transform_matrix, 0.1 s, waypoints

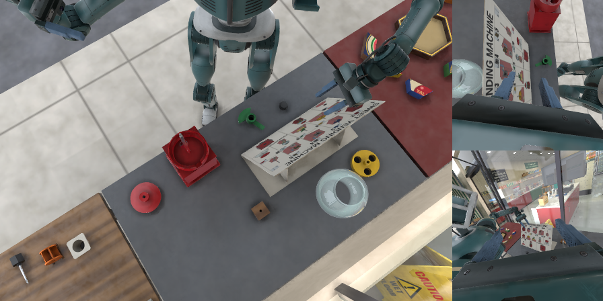R 329 -279 597, 20 98 -7, 98 -21 -8, 110. L 351 301 301, 25 -51 -82, -90 -44 0, 50. Base. Camera 734 52 1145, -24 -3 -97, -11 99 0
right matrix: 0.090 0.975 0.201 0.329 0.052 -0.207 0.977 -0.279 0.995 -0.077 -0.070 0.597; gripper: 0.110
left matrix: 0.359 -0.900 0.248 0.351 -0.738 -0.436 -0.514 0.301 0.571 0.001 -0.821 0.301; gripper: 0.050
base: 0.000 0.000 0.000

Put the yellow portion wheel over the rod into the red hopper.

right matrix: 0.090 0.975 0.201 0.329 0.053 -0.206 0.977 -0.278 0.995 -0.077 -0.070 0.597
left matrix: 0.358 -0.902 0.243 0.378 -0.742 -0.432 -0.512 0.346 0.567 0.003 -0.824 0.322
